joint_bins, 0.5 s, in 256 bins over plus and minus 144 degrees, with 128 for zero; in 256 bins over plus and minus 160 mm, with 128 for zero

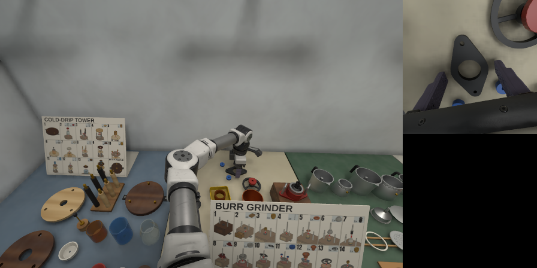R joints -19 83 100 62 92 78 45, 869 -134 801, 1 0 -100, -100 -2 -1, 76. Torso joints 667. Base. Camera 257 6 1473, 80 5 -60, 6 -100 0

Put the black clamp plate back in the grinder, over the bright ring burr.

128 128 128 128 128 128 128 48 128 128 128 128
